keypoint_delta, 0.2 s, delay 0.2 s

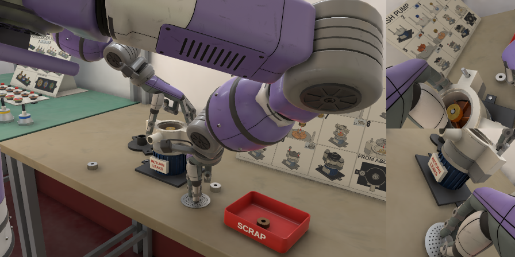R 16 397 678, 0 100 0, -7 0 100, 8, tips 15 33 125, 24 55 126, 7 57 126, -10 40 66. L -49 291 825, 7 100 -6, -97 5 -23, 92, tips 14 9 124, 23 -99 127, 5 -98 127, -10 -43 56. Base. Camera 416, 1 33 94, 100 -3 0

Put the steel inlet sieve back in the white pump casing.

R500498500500500507501500491t501508498i499499498m500497498r500500496 L500498500504499501496500499t500499500i500498499m500500500r500500500
